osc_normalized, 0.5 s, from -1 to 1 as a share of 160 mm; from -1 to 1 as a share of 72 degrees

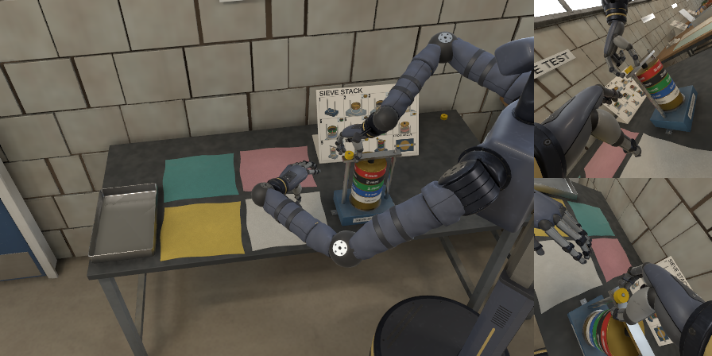R 502 54 285, 0 0 -100, 100 -9 0, 45, tips 15 16 125, 24 77 125, 6 76 125, -10 40 66, -21 39 59. L 553 206 223, 2 -58 -82, -3 82 -58, 96, tips 15 12 123, 21 -106 124, 4 -106 125, -13 -107 122, -28 -104 102. Base. Camera -143 1088 1324, 51 -51 -69, -73 -69 -3

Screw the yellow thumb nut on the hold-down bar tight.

[0.003, 0.000, -0.002, -0.002, -0.001, 0.521, 0.05, 0.000, 0.000, 0.000, 0.000, 0.000, 0.000, 0.000, 0.000, 0.000, 0.000, 0.000, 0.000, 0.000, 0.000, 0.000, 0.000, 0.000, 0.000, 0.000, 0.000, 0.000, -1.00, 0.000, 0.000, 0.000, 0.000, 0.000, 0.000, 0.000, 0.000, 0.000, 0.000, 0.000, 0.000, 0.000, 0.000, 0.000, 0.000, 0.000, 0.000]
